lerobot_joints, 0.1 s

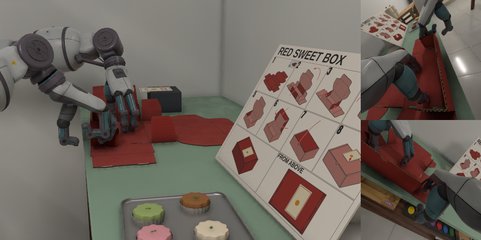R joints 31 14 -40 104 -2 -80 41, 627 15 19, 0 0 -100, 100 3 0, 26, tips 24 26 133, 25 91 135, 8 54 93. L joints 45 28 -26 77 68 -76 -59, 723 202 22, 0 0 -100, -29 96 0, 84, tips 22 -5 153, 30 -109 154, 6 -109 154. Torso joints 539. Base. Camera 616 -917 318, 25 94 -25, 97 -25 0
{"right_j1.pos": 31.4, "right_j2.pos": 13.6, "right_j3.pos": -40.4, "right_j4.pos": 104.4, "right_j5.pos": -1.8, "right_j6.pos": -80.5, "right_j7.pos": 40.7, "right_grip.pos": 22, "right_thumb_x.pos": 24.1, "right_thumb_y.pos": 26.2, "right_thumb_z.pos": 133.1, "right_index_x.pos": 24.6, "right_index_y.pos": 90.7, "right_index_z.pos": 135.0, "right_middle_x.pos": 8.4, "right_middle_y.pos": 54.5, "right_middle_z.pos": 93.1, "left_j1.pos": 45.1, "left_j2.pos": 28.1, "left_j3.pos": -26.5, "left_j4.pos": 76.9, "left_j5.pos": 68.2, "left_j6.pos": -76.1, "left_j7.pos": -59.3, "left_grip.pos": 70, "left_thumb_x.pos": 21.8, "left_thumb_y.pos": -4.8, "left_thumb_z.pos": 152.8, "left_index_x.pos": 29.7, "left_index_y.pos": -109.2, "left_index_z.pos": 154.0, "left_middle_x.pos": 5.9, "left_middle_y.pos": -108.9, "left_middle_z.pos": 153.6, "t1.pos": 538.7, "forward.pos": 0.0, "left.pos": 0.0, "turn_left.pos": 0.0}

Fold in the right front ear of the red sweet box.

{"right_j1.pos": 35.0, "right_j2.pos": 12.1, "right_j3.pos": -42.1, "right_j4.pos": 102.1, "right_j5.pos": -1.3, "right_j6.pos": -81.7, "right_j7.pos": 41.8, "right_grip.pos": 20, "right_thumb_x.pos": 24.1, "right_thumb_y.pos": 28.2, "right_thumb_z.pos": 133.1, "right_index_x.pos": 24.7, "right_index_y.pos": 90.4, "right_index_z.pos": 134.9, "right_middle_x.pos": 8.4, "right_middle_y.pos": 54.5, "right_middle_z.pos": 93.2, "left_j1.pos": 45.1, "left_j2.pos": 27.8, "left_j3.pos": -26.8, "left_j4.pos": 75.6, "left_j5.pos": 67.9, "left_j6.pos": -75.9, "left_j7.pos": -60.0, "left_grip.pos": 70, "left_thumb_x.pos": 21.8, "left_thumb_y.pos": -5.9, "left_thumb_z.pos": 153.0, "left_index_x.pos": 29.7, "left_index_y.pos": -109.1, "left_index_z.pos": 154.1, "left_middle_x.pos": 5.9, "left_middle_y.pos": -109.8, "left_middle_z.pos": 154.8, "t1.pos": 537.0, "forward.pos": 0.0, "left.pos": 0.0, "turn_left.pos": 0.0}
